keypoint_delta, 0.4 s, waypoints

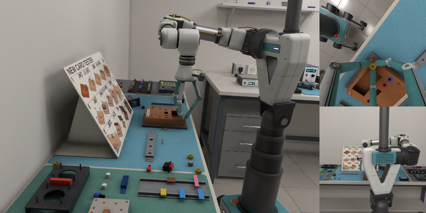R 112 347 975, 2 100 0, -99 2 -12, 13, tips 0 -12 199, 11 7 199, -11 8 199. Base. Camera 398, 2 31 95, 100 -6 0

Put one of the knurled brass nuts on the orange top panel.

R500500500480501480520501519t500504499i492497498m508493497 B500500500
